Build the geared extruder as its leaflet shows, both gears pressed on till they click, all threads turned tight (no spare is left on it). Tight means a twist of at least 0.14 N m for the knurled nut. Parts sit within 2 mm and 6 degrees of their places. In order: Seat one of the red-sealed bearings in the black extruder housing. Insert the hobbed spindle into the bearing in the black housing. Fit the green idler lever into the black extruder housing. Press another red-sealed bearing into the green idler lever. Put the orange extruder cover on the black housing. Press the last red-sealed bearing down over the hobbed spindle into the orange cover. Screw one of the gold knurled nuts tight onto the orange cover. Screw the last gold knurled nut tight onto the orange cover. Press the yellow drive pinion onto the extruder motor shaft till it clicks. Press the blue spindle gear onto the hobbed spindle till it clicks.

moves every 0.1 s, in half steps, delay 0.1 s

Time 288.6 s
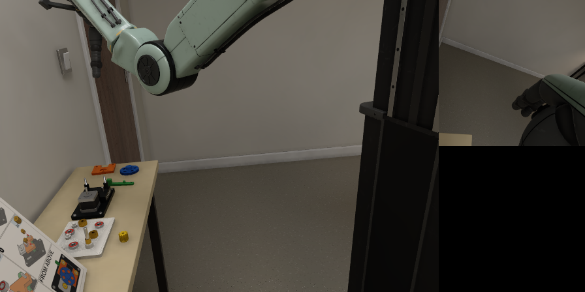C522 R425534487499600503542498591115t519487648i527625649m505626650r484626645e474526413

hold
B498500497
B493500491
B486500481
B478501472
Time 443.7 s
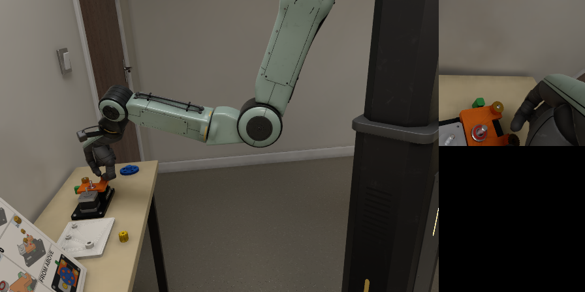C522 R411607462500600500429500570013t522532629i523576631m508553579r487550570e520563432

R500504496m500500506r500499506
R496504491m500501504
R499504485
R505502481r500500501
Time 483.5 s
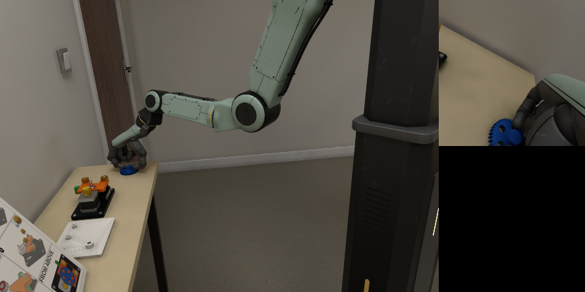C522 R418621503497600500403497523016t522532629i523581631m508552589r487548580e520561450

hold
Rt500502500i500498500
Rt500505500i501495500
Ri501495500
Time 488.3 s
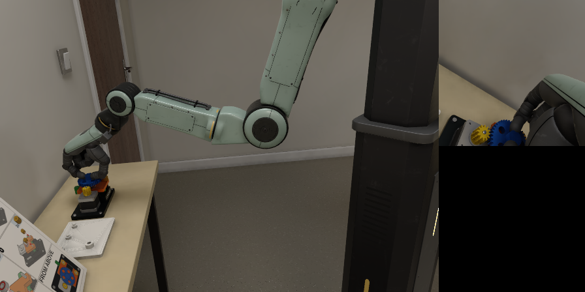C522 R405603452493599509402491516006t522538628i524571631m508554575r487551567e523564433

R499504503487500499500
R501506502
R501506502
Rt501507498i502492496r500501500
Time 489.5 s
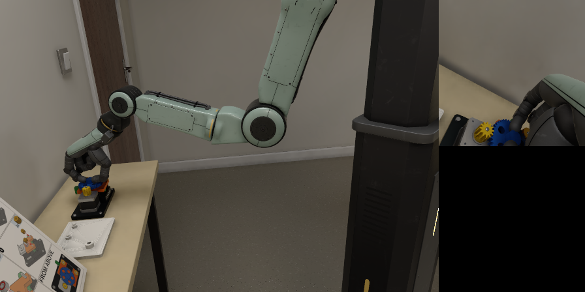C522 R405606453493600504402493516006t523538628i525571631m508554575r487552567e523564433

R500506500501500502500
hold
R500506500
hold
hold
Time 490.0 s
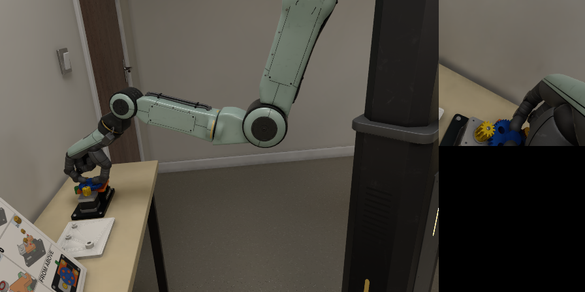C522 R405606453492600504402492516006t523538628i525571631m508554575r487552567e524564433

R500512500t501508498i501491495
R500518500
R502522499
R502526499t501508498
R500526500t501509497
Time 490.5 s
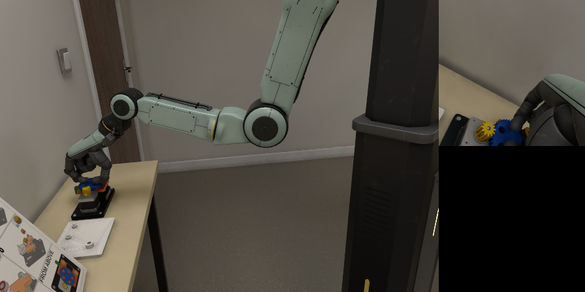C522 R405607452492600504402491516006t522538627i524571630m508554575r487552567e524564433

R500526500
hold
hold
R500530500
R500536500
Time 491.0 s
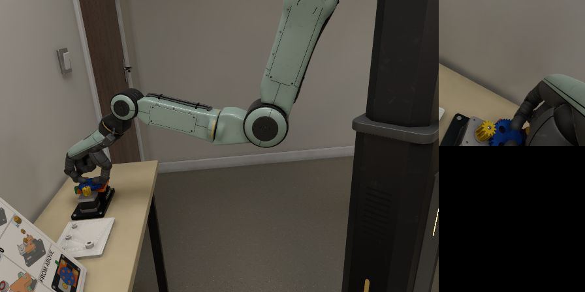C522 R405607452492600504402491516006t522538627i524572630m508554575r487552567e524564433

R500536500
hold
hold
R498524501
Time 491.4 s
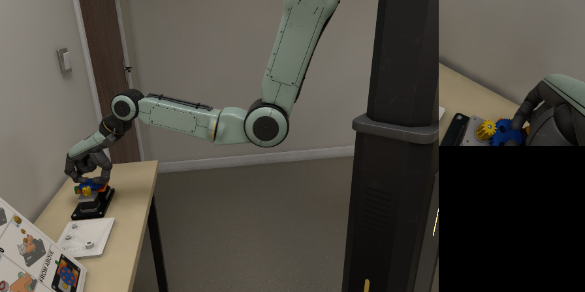C522 R406607453491600504402491516006t522538626i524572630m508554575r487552567e524564433

R500512500
R500502500
R500494500
R500492500
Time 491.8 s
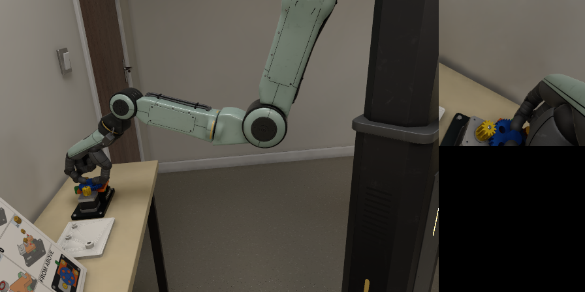C522 R405607453493600504402492516006t522538628i524571630m508554575r487552567e524564433

hold
hold
hold
R500498500t501504498i501495498
Rt500501500i500499500
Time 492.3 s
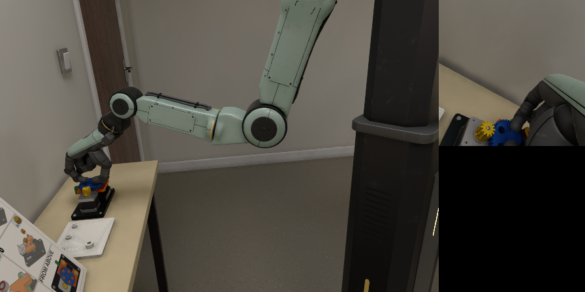C522 R405606453493600504402492516006t522538628i524571631m508554575r487552567e524564433

R500500500t500499500i500501500
hold
Rt500499499i500501499
R500500500t500498500
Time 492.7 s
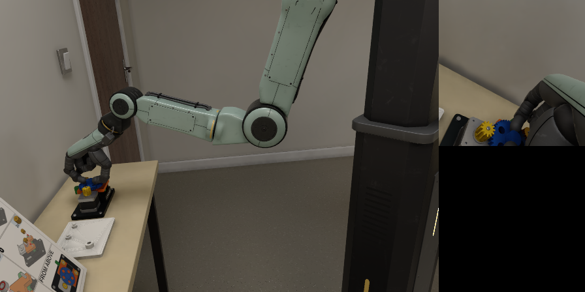C522 R405606453492600504402492516008t522537628i524573631m508554575r487552567e524564433

Rt500494501i499505500m500500501r500500501
R500492500t500497500m500499503r500499502
R500466500t500496500i499507500m500499506r500498505
R506442500501498502500t500494500i499507499m500498508r500499506
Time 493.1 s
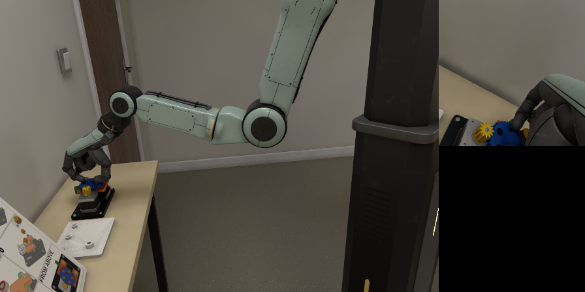C522 R405605453492600504402492516014t522532628i523578631m508553578r487551569e524564433

R525430499502492510500t500491501i499509499m500499508r500499507
R544430498505486519500i499508500m500500507r500499506
R554438496507482525500t500497500r500499505
R559448497507480525500i500502500r500499503
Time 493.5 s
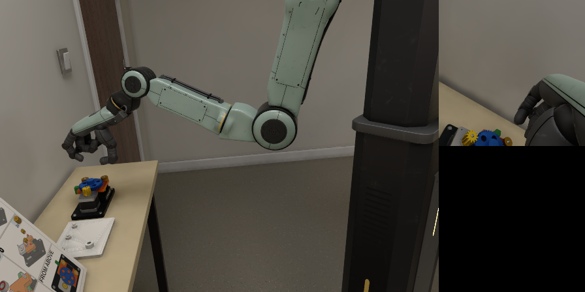C522 R413588452479597506403478506028t522523629i522589630m508552588r487549578e534567432

R555456498507482525500m500500501
R547464499508484521500
R536472499506488515500
R525480499502492512500
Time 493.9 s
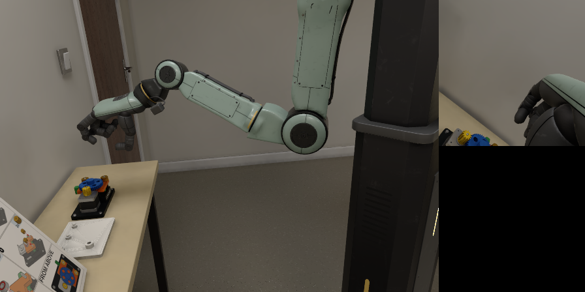C522 R423579452463592508407463493028t522523629i522589630m508552589r487548579e548568429

hold
R503500501
R498500501500500500500
hold
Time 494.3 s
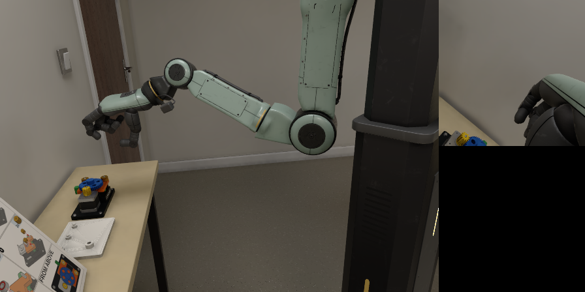C522 R424577452460591508409460491028t522523629i522589630m508552589r487548579e550568428

hold
hold
hold
hold
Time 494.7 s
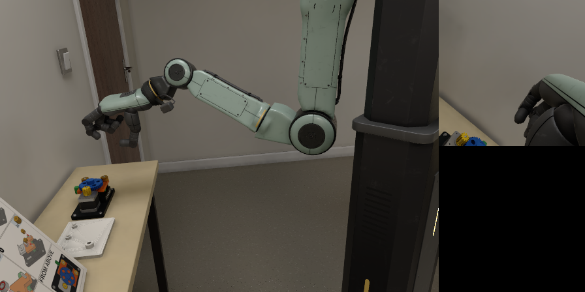C522 R424577452460591508409460491028t522523629i522589630m508552589r487548579e550568428

hold
hold
hold
hold
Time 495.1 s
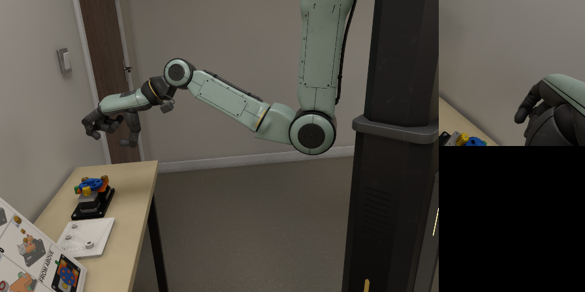C522 R424577452460591508409460491028t522523629i522589630m508552589r487548579e550568428

hold
hold
hold
hold
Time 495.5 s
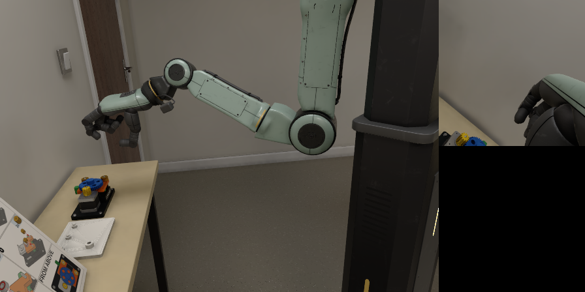C522 R424577452460591508409460491028t522523629i522589630m508552589r487548579e550568428

done
